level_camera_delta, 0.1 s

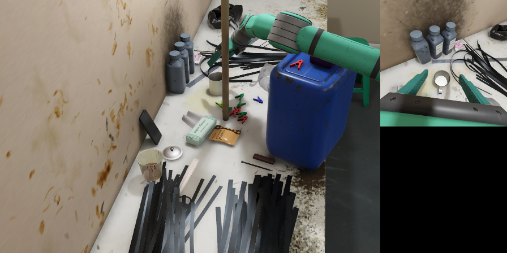R 75 965 1642, -40 77 49, 78 1 62, 100. Camera 1141, -3 63 78, 100 5 0

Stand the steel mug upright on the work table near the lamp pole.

done
